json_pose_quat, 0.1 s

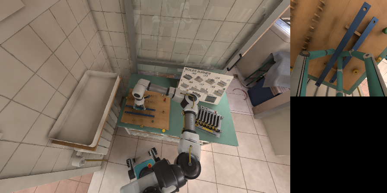R 565 -139 54, 0 0 -100, -86 51 0, 11, tips 0 -18 199, 5 8 196, -5 8 196. Base. Camera 161 -32 992, 47 -18 -87, -36 -93 0
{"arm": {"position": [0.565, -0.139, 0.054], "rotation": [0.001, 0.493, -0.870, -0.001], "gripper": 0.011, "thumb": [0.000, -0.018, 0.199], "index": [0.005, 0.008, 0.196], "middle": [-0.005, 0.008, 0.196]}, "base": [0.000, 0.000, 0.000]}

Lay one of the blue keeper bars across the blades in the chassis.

{"arm": {"position": [0.561, -0.149, 0.103], "rotation": [0.001, 0.508, -0.861, -0.001], "gripper": 0.000, "thumb": [0.000, -0.001, 0.193], "index": [-0.005, -0.003, 0.191], "middle": [0.005, -0.003, 0.191]}}
